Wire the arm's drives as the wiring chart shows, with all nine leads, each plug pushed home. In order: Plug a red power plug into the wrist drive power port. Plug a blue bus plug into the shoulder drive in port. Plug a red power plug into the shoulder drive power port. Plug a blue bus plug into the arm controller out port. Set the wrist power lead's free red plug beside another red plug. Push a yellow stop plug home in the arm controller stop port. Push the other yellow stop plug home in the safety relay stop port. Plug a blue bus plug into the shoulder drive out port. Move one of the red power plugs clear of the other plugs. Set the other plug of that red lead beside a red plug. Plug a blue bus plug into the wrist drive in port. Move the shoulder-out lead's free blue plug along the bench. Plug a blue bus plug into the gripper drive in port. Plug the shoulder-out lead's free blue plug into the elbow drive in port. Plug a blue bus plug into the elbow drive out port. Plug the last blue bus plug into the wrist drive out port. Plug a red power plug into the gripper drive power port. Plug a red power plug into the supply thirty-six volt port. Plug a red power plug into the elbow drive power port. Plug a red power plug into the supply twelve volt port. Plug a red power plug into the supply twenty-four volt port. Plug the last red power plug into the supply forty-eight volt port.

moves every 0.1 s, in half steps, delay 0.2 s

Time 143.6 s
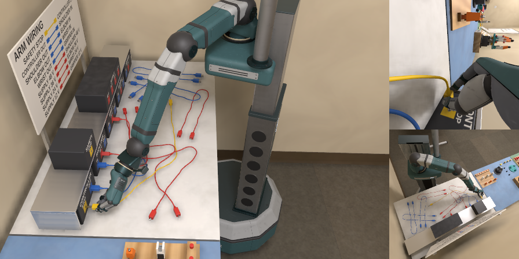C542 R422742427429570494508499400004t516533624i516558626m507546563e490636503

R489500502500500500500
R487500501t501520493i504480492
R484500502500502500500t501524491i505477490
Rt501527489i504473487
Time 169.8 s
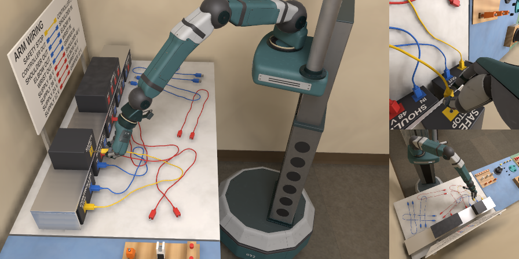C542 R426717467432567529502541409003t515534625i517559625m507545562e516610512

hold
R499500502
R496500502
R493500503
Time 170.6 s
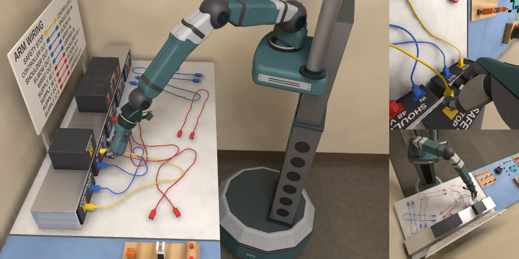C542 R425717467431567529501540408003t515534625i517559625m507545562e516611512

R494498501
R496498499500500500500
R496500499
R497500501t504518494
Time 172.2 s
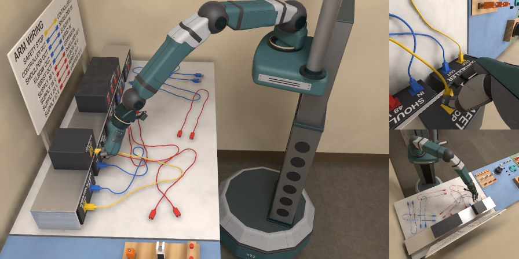C542 R420717467431567529500541409002t517535624i520559625m507545562e514615512

Rt504534483i504466481
Ri507467482
R499500502500500500500
hold
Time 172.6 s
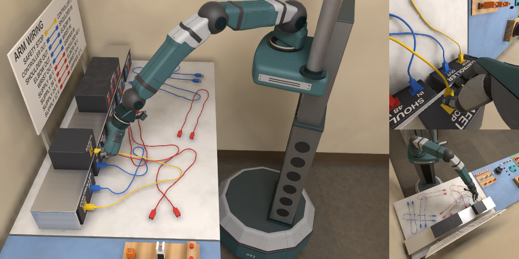C542 R420717467431567530501541409002t516535624i516559625m507545562e514615512

hold
hold
hold
R500500500
hold
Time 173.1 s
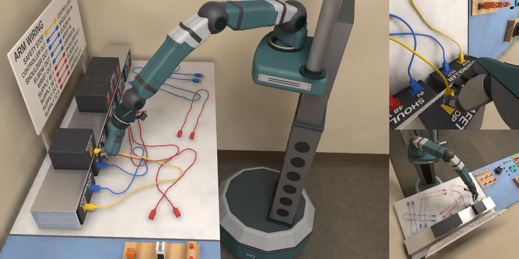C542 R420717467432567530501541409002t516535624i516559625m507545562e514615512

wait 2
Rt503527489i505474488
Rt501509497i502491497
Rt500499500i500501500
Rt500497500i499503500
Rt500495500i499505500
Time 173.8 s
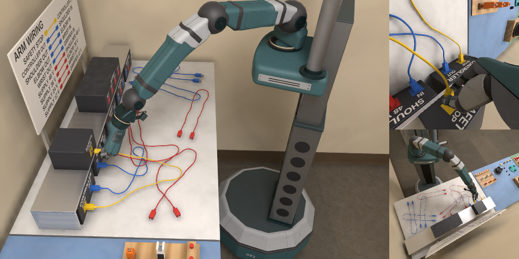C542 R420717467432567529501541409003t516535624i516560625m507545562e514615512

Rt500494500i500505500m500499505
Rt500496500i500503500m500499504
Rt499499500i499500500m500499508
R504500501i500499500
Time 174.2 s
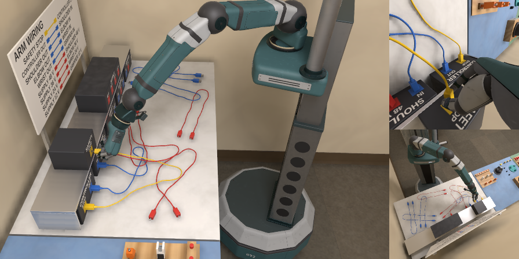C542 R420717467432567529501541409010t516530625i515565625m507544563e514615512

R522502500497500501500
R536502500m499501503
R529500500m499500502
Rm500500502
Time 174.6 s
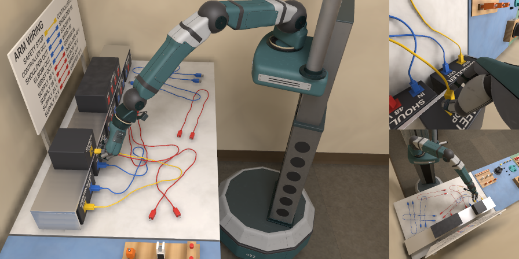C542 R422717467431567529500540408011t515529625i515565626m507543571e515614512

Rm500500502
hold
hold
Rt500505500i500495500
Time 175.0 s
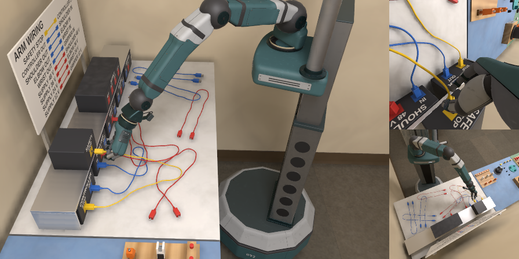C542 R425717467431567528501540408011t515529625i515565626m506543573e516611512

hold
Rt500505500i500494500
Rt500505500i500494500
Rt500505500i501494500
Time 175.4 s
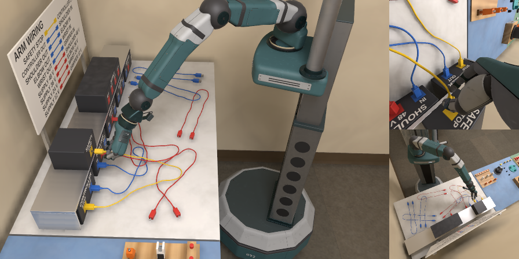C542 R425717467431567528501540408006t515532625i516562626m506544574e516611512

Rt500505500i501494500
Rt500505500i501494500
Rt500505498i501494498
Rt501517494i503482493m500500497
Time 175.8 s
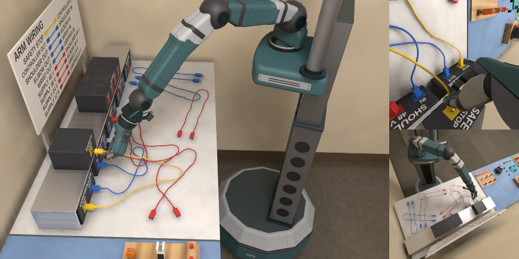C542 R425717467431567529501540408000t515537625i516556626m506544574e516611512

Rt503528488i505472487
Rt504531486i506469485m500500497
Rt503530486m500500497
Rm500500497
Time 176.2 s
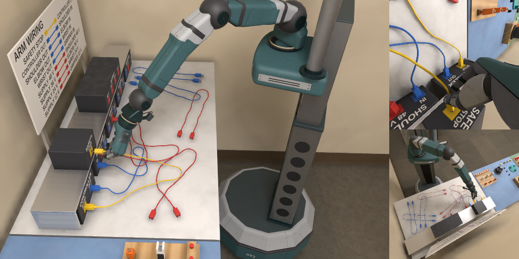C542 R425717467431567529501540408000t515538625i517554626m506544572e516611512

R494498501m500500497
R490498501m500500497
R484496502
R482496502m500500497
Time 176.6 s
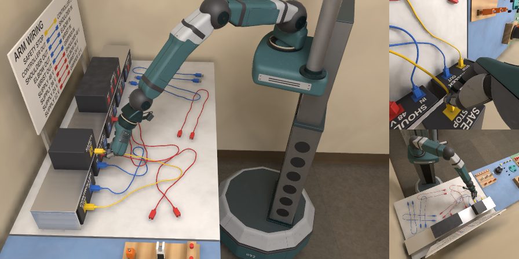C542 R425717467432567529501540408000t515538625i516553626m506544569e516611512

R479494503
R477494502m500500497
R472494503501500503500
R471496505
